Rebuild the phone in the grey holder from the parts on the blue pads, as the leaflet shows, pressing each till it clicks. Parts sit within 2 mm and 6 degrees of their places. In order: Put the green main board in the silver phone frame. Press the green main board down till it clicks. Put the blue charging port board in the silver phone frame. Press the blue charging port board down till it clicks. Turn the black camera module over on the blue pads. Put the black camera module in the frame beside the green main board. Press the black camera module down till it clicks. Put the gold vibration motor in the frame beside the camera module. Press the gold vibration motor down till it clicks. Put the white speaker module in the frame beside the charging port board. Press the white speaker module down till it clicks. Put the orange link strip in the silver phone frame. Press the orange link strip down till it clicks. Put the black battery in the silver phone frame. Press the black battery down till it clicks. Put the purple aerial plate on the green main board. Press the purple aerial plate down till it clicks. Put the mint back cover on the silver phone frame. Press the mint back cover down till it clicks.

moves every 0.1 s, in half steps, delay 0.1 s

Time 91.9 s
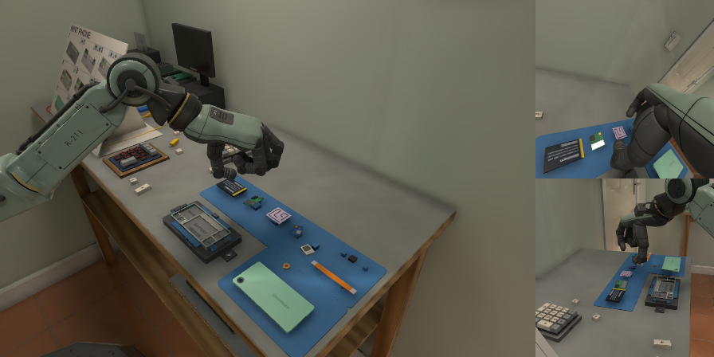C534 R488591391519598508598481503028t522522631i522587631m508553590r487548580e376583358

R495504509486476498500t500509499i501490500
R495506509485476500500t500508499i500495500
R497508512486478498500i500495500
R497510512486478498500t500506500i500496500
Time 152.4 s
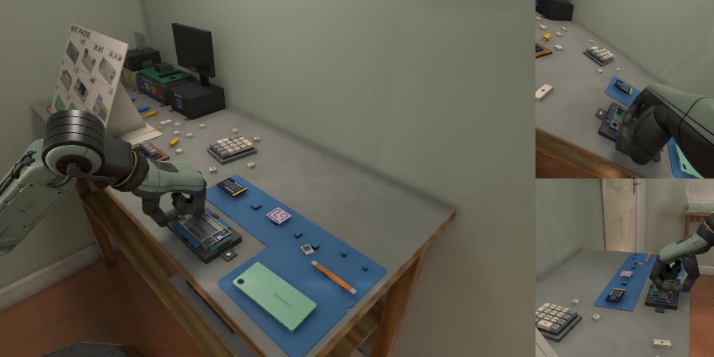C534 R454609379499600508578496562000t523543629i524568631m508554576r487552568e362600356

Rm500499504r500499503
hold
hold
hold
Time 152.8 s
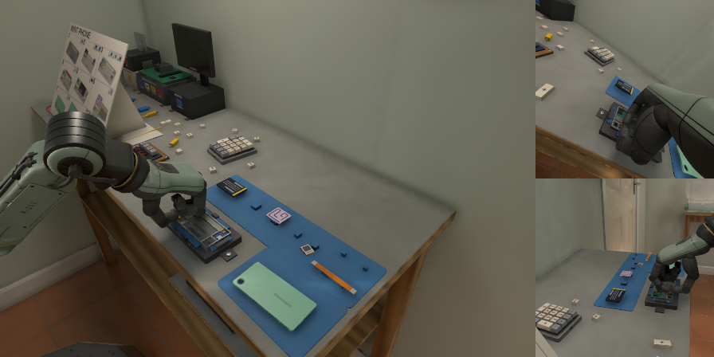C534 R454609379499600508578496563000t522544629i524568631m508553580r487550571e362600356

hold
R500504500
R500506500
R498506499
R498504499t500502499r500500501
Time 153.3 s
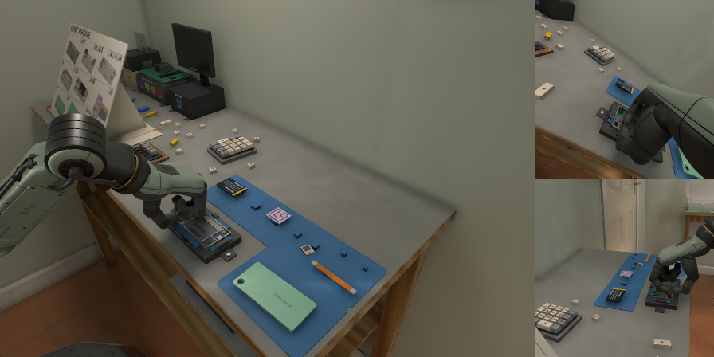C534 R454610379499600508578496563000t522544629i524568631m508553580r487550571e362600356

R500502500t500501500i500499500r500500501
Rt500499500i500501500r500500499
Rr500500499
Rt500498500
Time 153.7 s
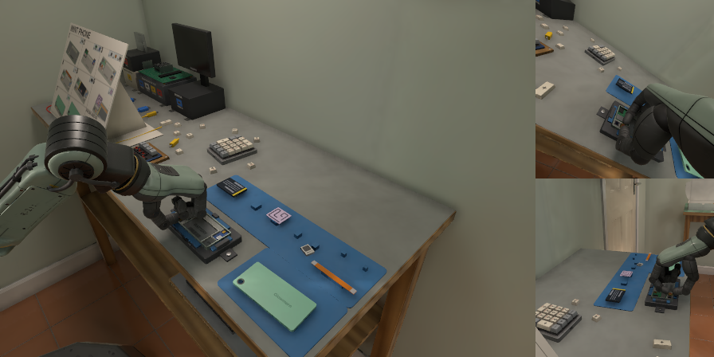C534 R454611379499600508578496563000t522543629i524569631m508553580r487550571e361600356

Rt500498500i500502500
Rt500496500i499504500
Rt500496500
Rt500498500i500503500m500499503r500499503
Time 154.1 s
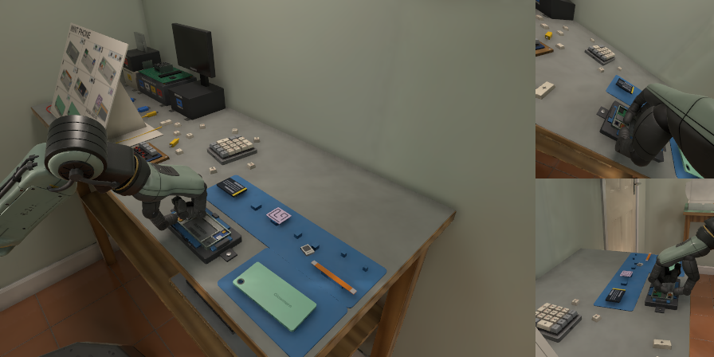C534 R454611379499600508578496563004t522540629i524572631m508553580r487550571e361600356

Rm500499506r500499506
Rm500500507r500499506
R500494500m500500506r500499505
R499490498t500499500i499501500r500499503
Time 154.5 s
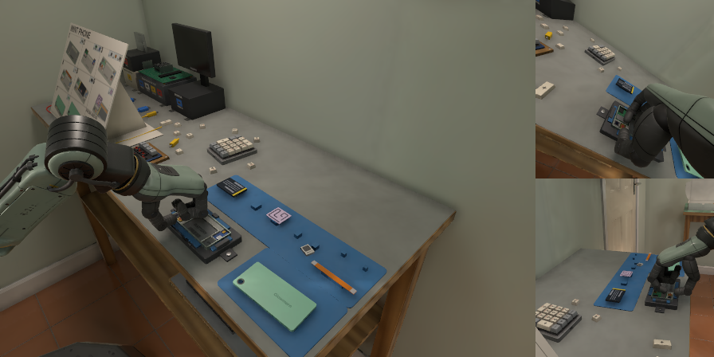C534 R454610379499600508578496563005t522539629i524574631m508553587r487549577e362600356

R492490493499500504500t500497500i499503499
R484492489496500505500r500500501
R484494489r500500501
R488496492498500501500i500501500
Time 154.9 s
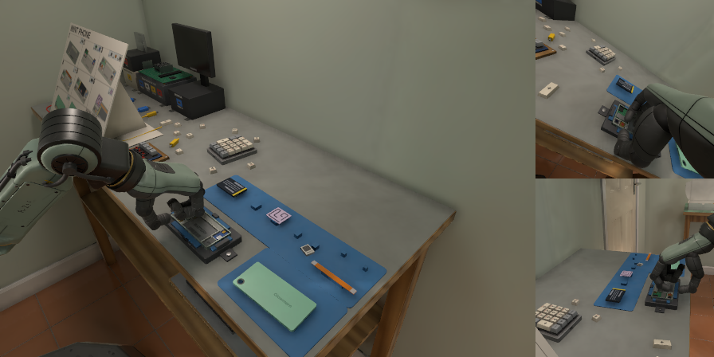C534 R452608377497600506578499563009t522536629i523576630m508552589r487548579e362600356

Rt500499500
R498500499499500502500
hold
hold
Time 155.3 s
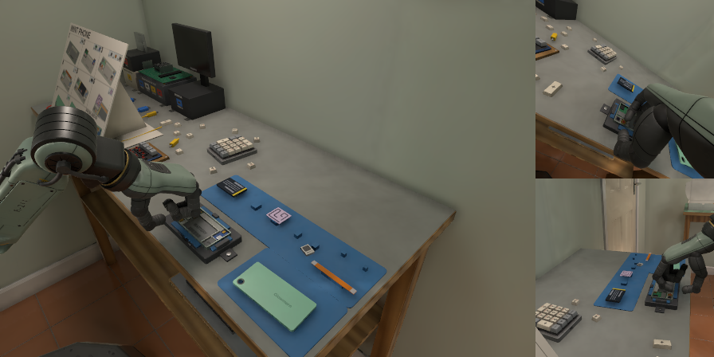C534 R451608377496600506578500563010t522536629i524577630m508552589r487548580e362600356

hold
R500506500
R500512500
R498512499
R498512499
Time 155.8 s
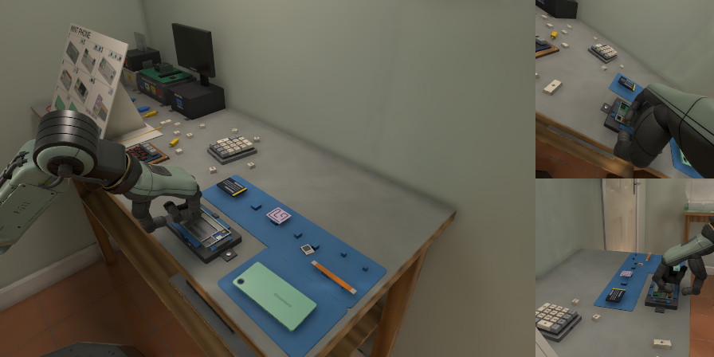C534 R450610377496600505578500563010t522536629i524577630m508552589r487548580e361600356

R500516500
R502520501
R501528498
R499534498i499502503
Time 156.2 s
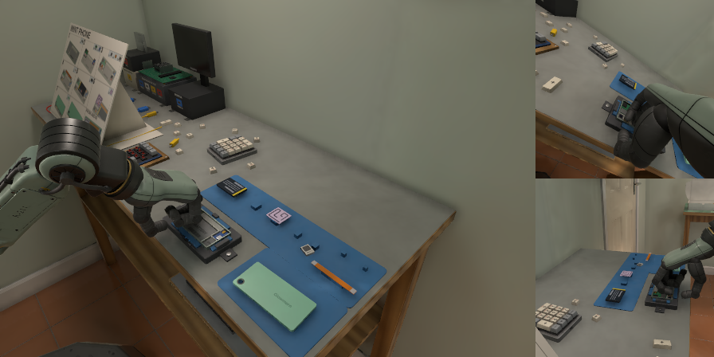C534 R451612377497600506578498563009t522536629i524575627m508552589r487548580e359600356

R496538499
R495540496i498504507
R493540496i498505509
Ri498506510
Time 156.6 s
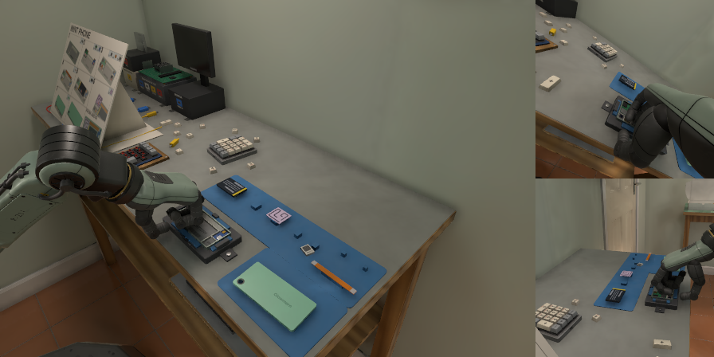C534 R452613377499600508578496563008t522536629i525574624m508552589r487548580e358599356

Ri497507511
Ri497508512
R493534496i497509513
R493510496i497509513
R497486497494502507500t500501500i498508509
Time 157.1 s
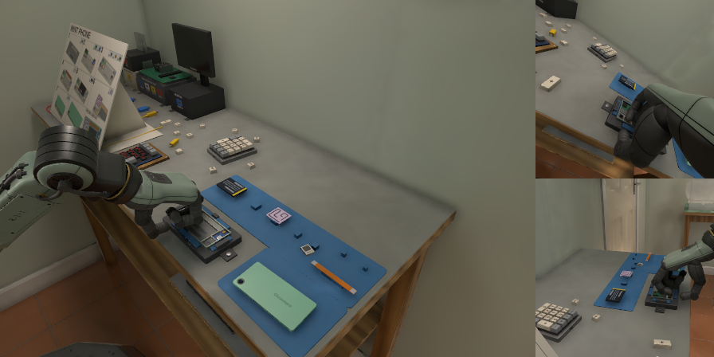C534 R451612377499600508578496563009t522536629i524575627m508552589r487548580e358600356

R509472496494514498500t500499500i498505505
R523464492498530487500
R534464489500542477500i500498497
R546470486500550471500i501497496
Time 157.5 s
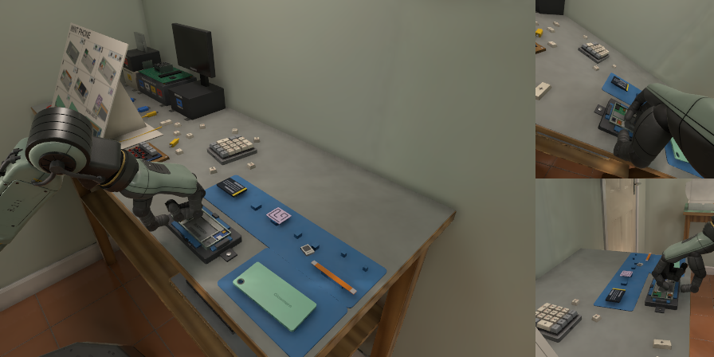C534 R455606376505600506586493550012t522535629i522581634m508552589r487548580e356600356

R561476483504554472500
R575482480509558476500t500501500
R584488477512560487500
R588490476514562494500
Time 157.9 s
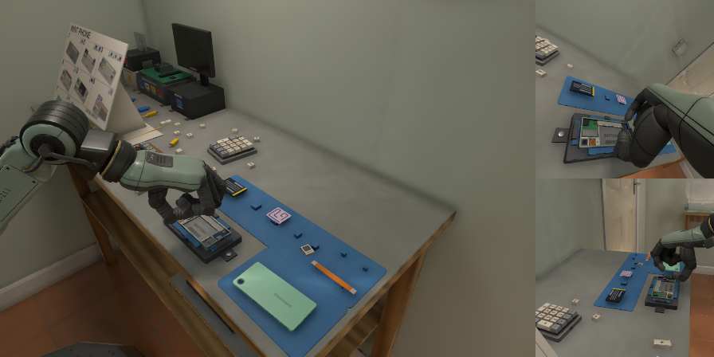C534 R469601372524597504596476511011t522535629i523578631m508552589r487548580e357600354

R593494475515562498500
R592500477515562500500
R590502476515562498500
R586506477516562494500
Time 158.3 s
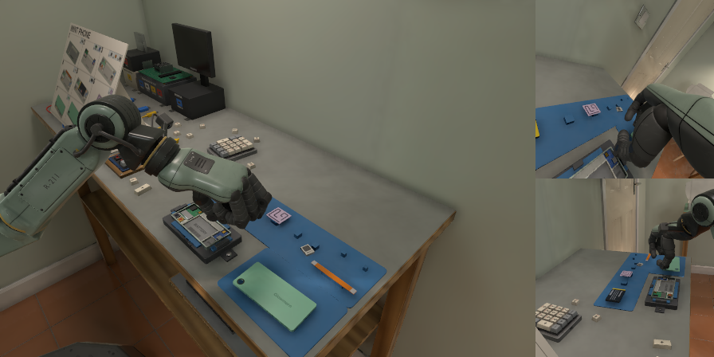C534 R489601366526596504590477463010t522535629i523578631m508552589r487548580e377600357

R577512479517560486500
R566516482516556482500
R546520486513544483500
R528520491510530486500
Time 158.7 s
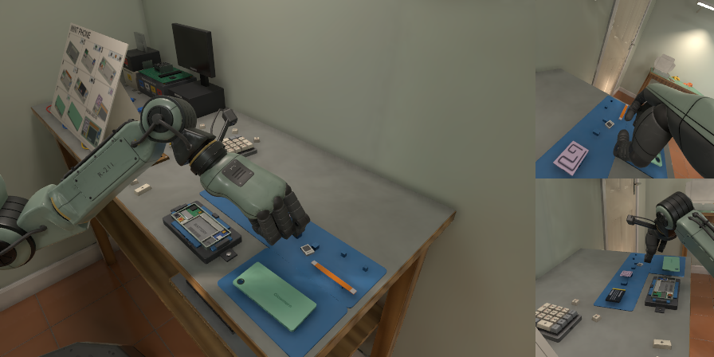C534 R505603362537593503564477427010t522535629i523578631m508552589r487548580e388598360

R516516496507518492500
R508510500503510497500
R502504499501504498500
R501502498501502498500
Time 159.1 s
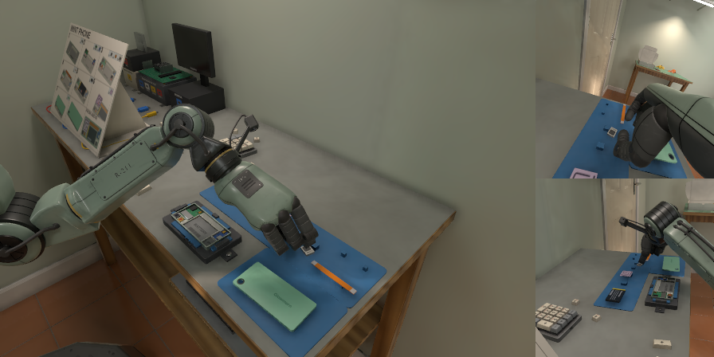C534 R509606361542591502553477418010t522535629i523578631m508552589r487548580e389598361

hold
hold
hold
R512508503500500515500
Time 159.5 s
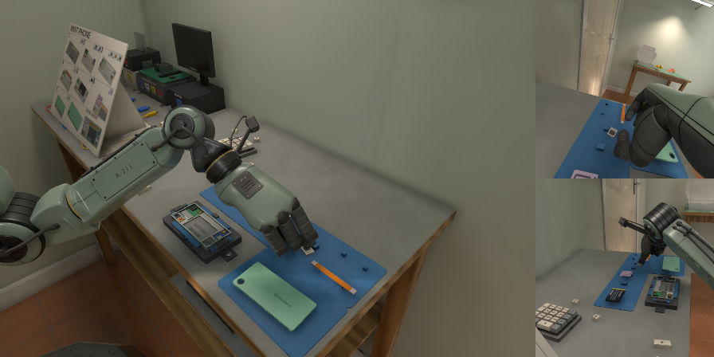C534 R509606361542591502553477418010t522535629i523578631m508552589r487548580e389598361

R522516504502500530500
R524520505502500534500
R520520504502500534500
R514518502503500532500
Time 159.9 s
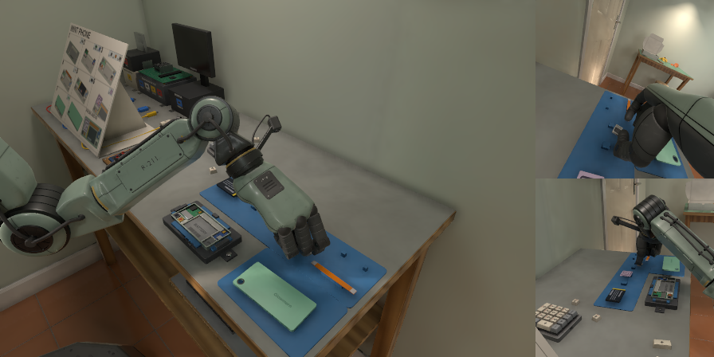C534 R512611362520598503556491418010t522535629i523578631m508552589r487548580e404594364

R510516501502500530500
R506514502501498519500
R502512501
R498512499
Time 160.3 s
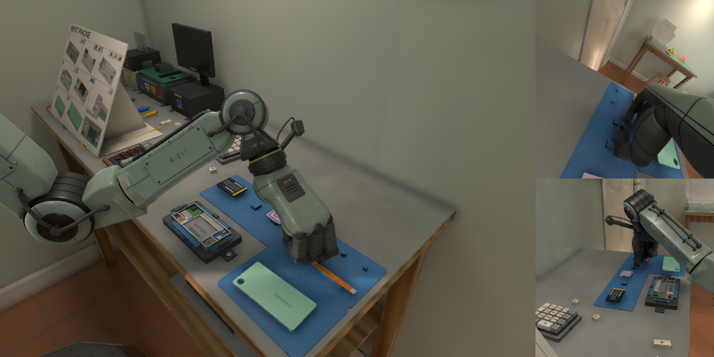C534 R513614362506600504558500418010t522535629i523578631m508552589r487548580e411590365

R498508499
hold
hold
Ri500498500
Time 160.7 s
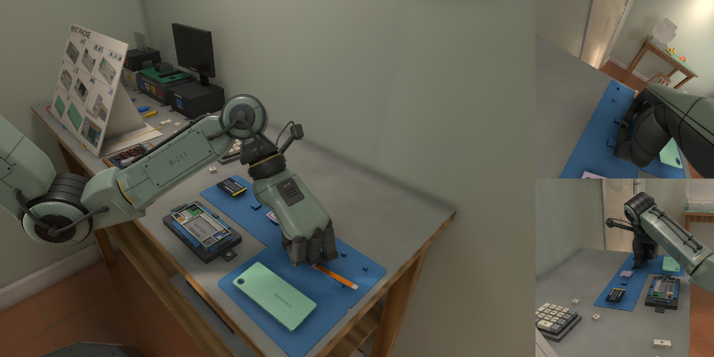C534 R513615362506600504558500418010t522535629i523578631m508552589r487548580e411591365

Rt500504500i500495500
Ri501495500
Ri501495500
Rt500497500i500499500
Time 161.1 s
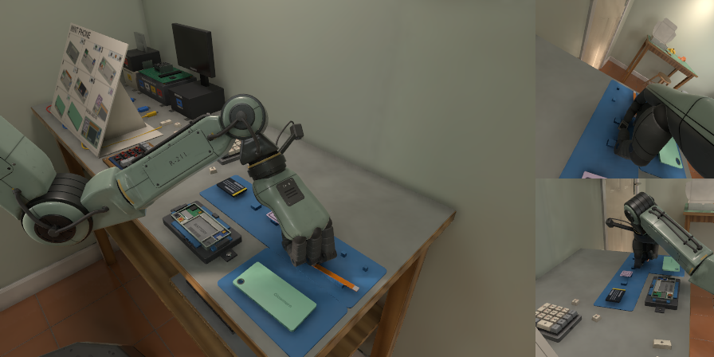C534 R513615362506600504558500418005t522538629i524573631m508552589r487548580e411591365

Rt500500499i500498499r500500499
Rt501503498i501496498m500500497r500500497
Rt501504498i501496498m500500496r500500496
Rt501505498i501495498
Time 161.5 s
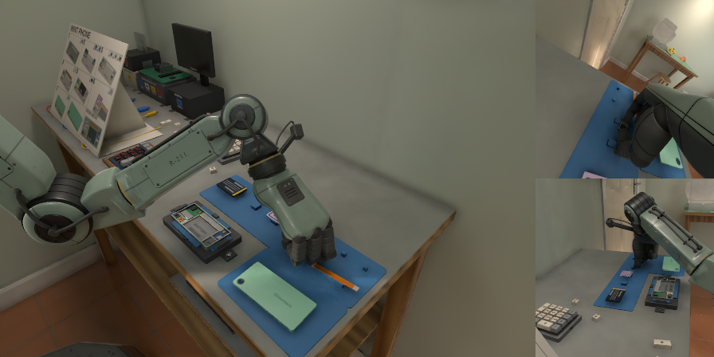C534 R513615362506600504558500418006t522537628i524572630m508552587r487548578e411591365

R500494500t501506498i501494498m500500496r500500497
R500490500t500506498m500500496r500500497
R500486500m500500496r500500497
R500484500m500500496r500501497
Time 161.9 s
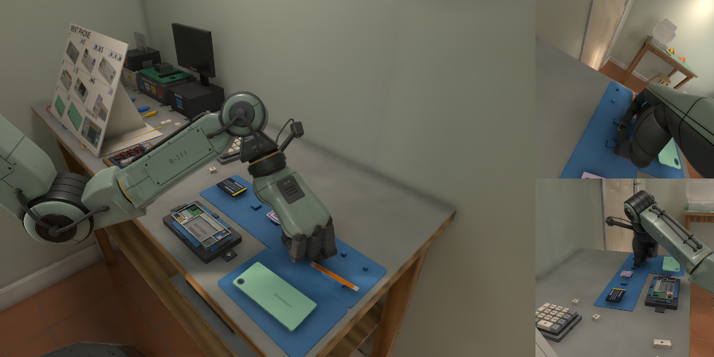C534 R513614362506600504558500418006t522537629i525572631m508552582r487548574e411591365

R500484500m500500496r500501497
R500486500
R500490500m500501497r500501497
hold
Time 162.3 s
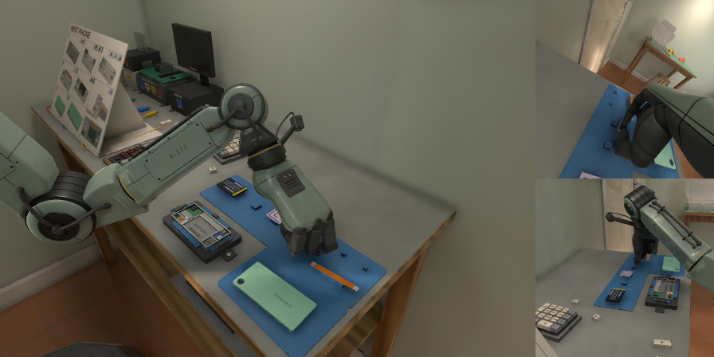C534 R513610362506600504558500418006t522537629i525572631m508553577r487550570e412590365

R500498500
Rm500501499r499502499
hold
hold
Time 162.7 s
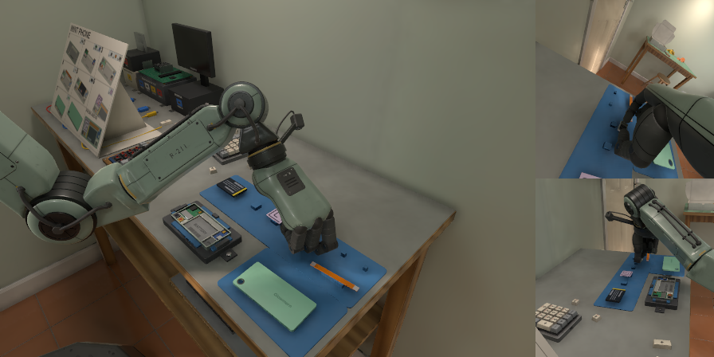C534 R513610362506600504558500418006t522537629i525572631m508554576r486552568e412590365

R489482501498484493500
R477468501496468484500
R465470500493458475500
R456478502491454468500
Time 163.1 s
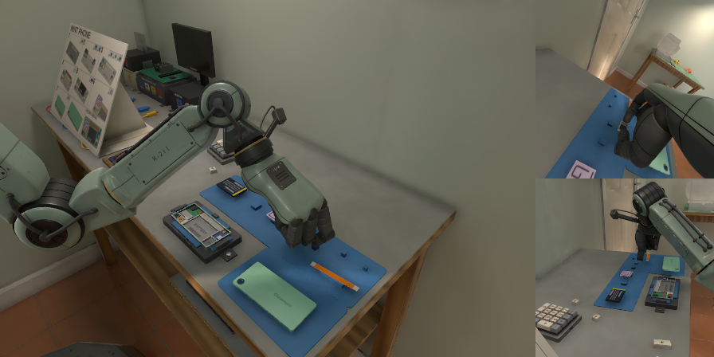C534 R509605362516599503573491432007t522537629i525572631m508554575r486552568e402594362

R449484502487452467500
R447488503484450468500
R444492505482448476500
R441494503482446484500
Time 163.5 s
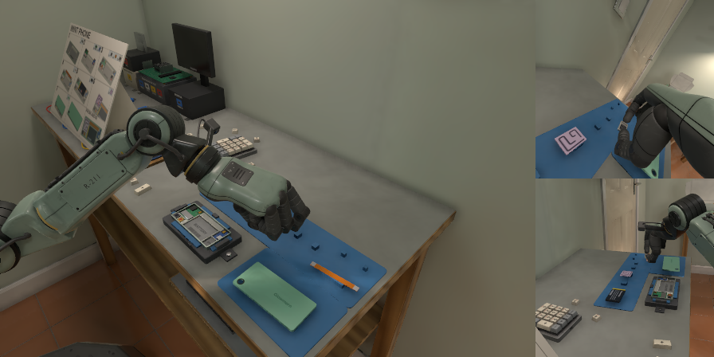C534 R500602363534594502587469460007t522537629i525572631m508554575r486552568e381599358

R443496502479446492500
R446500501480450496500
R448504501481452501500
R449506502483450509500
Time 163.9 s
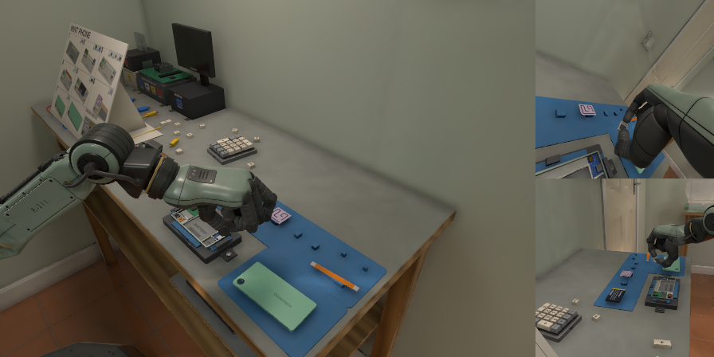C534 R488601363539592502592461501007t522537629i525572631m508554575r486552568e363600355

R453508503486448519500t502507497
R462510503490450528500
R468510503492454535500
R470514502497454539500
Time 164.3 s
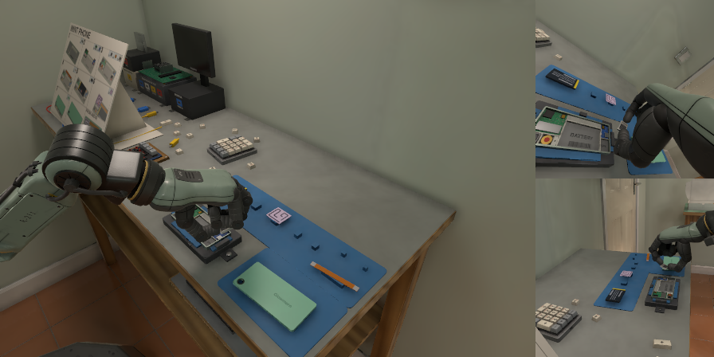C534 R477604364520598504588480543007t523537629i525572631m508554575r486552568e369600355

R473518500500454542500
R482520499501462532500
R490520497502474521500
R492516500502484513500
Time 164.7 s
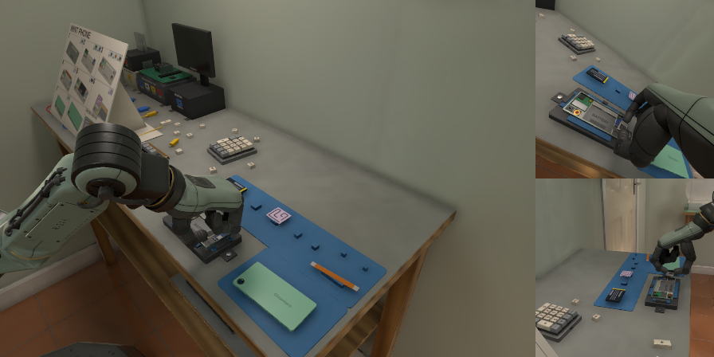C534 R471608364497600507575498566006t523537629i525572631m508554575r486552568e384599352

R496508501500492506500
R498504499501496504500
R500504500
hold
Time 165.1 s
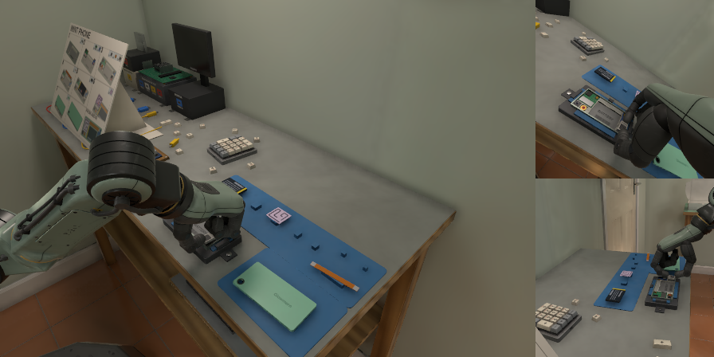C534 R471609364493599508572500570006t523537629i525572631m508554575r486552568e385599351

hold
hold
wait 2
R501500498500494500500
R501500498502490501500
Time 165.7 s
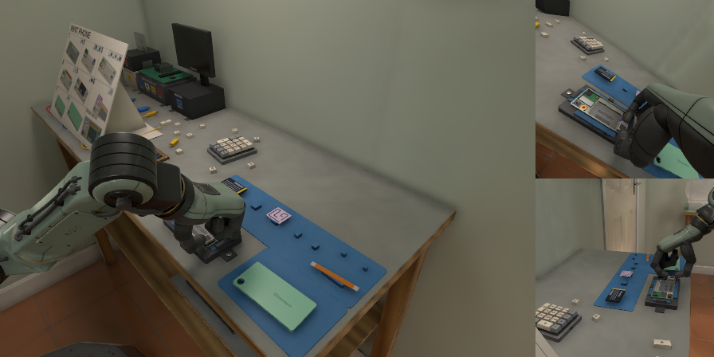C534 R471609364493599508571500570006t523537629i525572631m508554575r486552568e385599351

R501502498
R500506500
R500506500
R500506500
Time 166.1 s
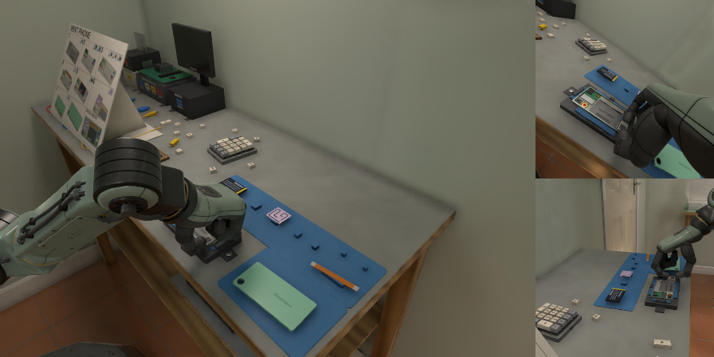C534 R471610364492599508569499573006t523537629i525572631m508554575r486552568e386599351

hold
R500502500t500505498i500495497
Rt500501500i500498499
Rt500499500i501500500
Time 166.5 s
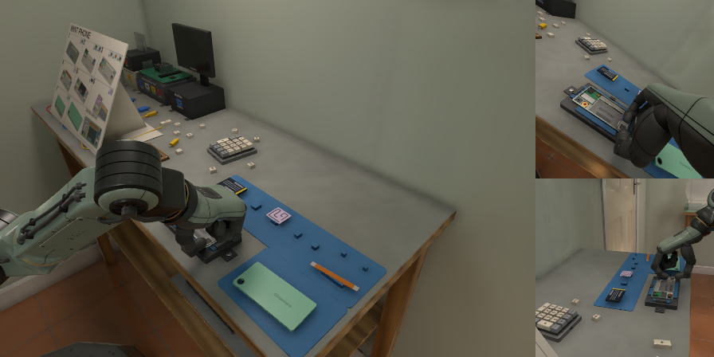C534 R471611364492599508569499573007t523537629i524572631m508554575r486552568e386599351

Ri501501500
Rt500498500
Ri499502500
Rt500495501i499504500
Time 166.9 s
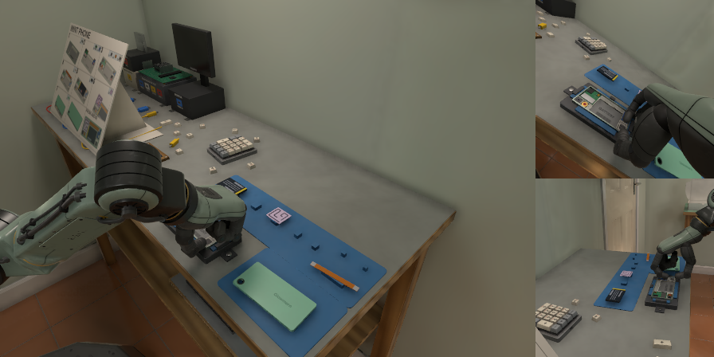C534 R471611364492599508569499573008t523536628i525573631m508554575r486552568e386599351

Rt500495501
Rt500495501
Rt499500500i500502500m500499506r500498505
Rt499503500m500499507r500499506
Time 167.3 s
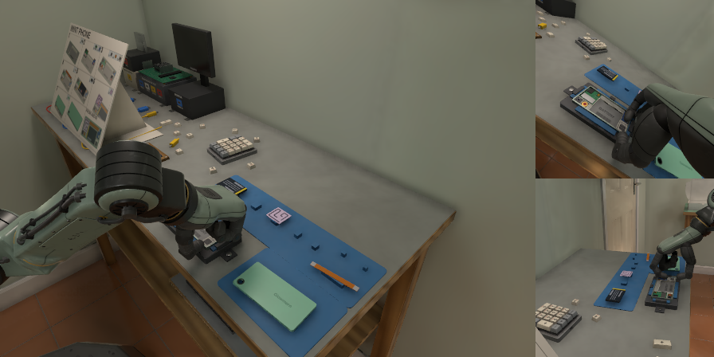C534 R471611364492599508569499573015t523531629i524577631m508554577r486551569e386599351

R500494500i499501499m500500507r500499506
R498490499m500500507r501499506
R492490493499500498500m500499506r501498505
R483492487495500496500m500499505r501498504
